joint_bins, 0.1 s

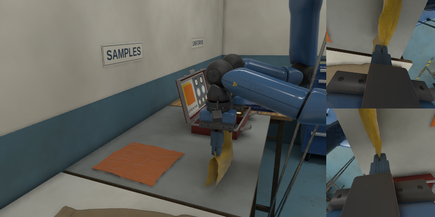R joints -37 -14 120 0 -106 -45, 290 -55 126, 0 1 -100, 99 -14 0, 2. L joints -19 -17 122 0 -106 -79, 314 136 126, 0 0 -100, -99 13 0, 3. Torso joints 793. Base. Camera 257 830 457, 29 -92 -28, -96 -29 -3

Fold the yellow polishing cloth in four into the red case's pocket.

128 128 129 128 128 128 3 128 128 128 128 128 128 5 128 128 128 128
